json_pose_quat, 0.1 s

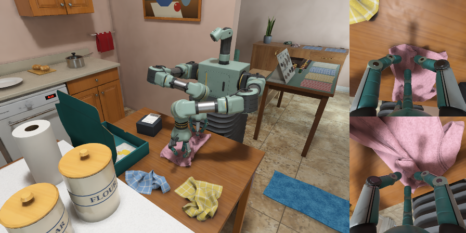R 390 53 74, 0 0 -100, -87 -50 0, 32, tips 0 -24 147, 21 12 147, -21 12 146. L 580 79 65, 0 0 -100, 71 -71 0, 32, tips 0 24 147, 21 -12 147, -21 -12 147. Base. Camera 1210 536 710, -68 -54 -50, -61 79 -1
{"right": {"position": [0.390, 0.053, 0.074], "rotation": [0.001, 0.865, -0.502, 0.002], "gripper": 0.032, "thumb": [0.000, -0.024, 0.147], "index": [0.021, 0.012, 0.147], "middle": [-0.021, 0.012, 0.146]}, "left": {"position": [0.580, 0.079, 0.065], "rotation": [0.000, 0.924, 0.382, -0.002], "gripper": 0.032, "thumb": [0.000, 0.024, 0.147], "index": [0.021, -0.012, 0.147], "middle": [-0.021, -0.012, 0.147]}, "base": [0.000, 0.000, 0.000]}

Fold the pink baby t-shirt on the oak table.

{"right": {"position": [0.394, 0.052, 0.058]}, "left": {"position": [0.581, 0.080, 0.051], "rotation": [0.000, 0.924, 0.382, -0.001]}}
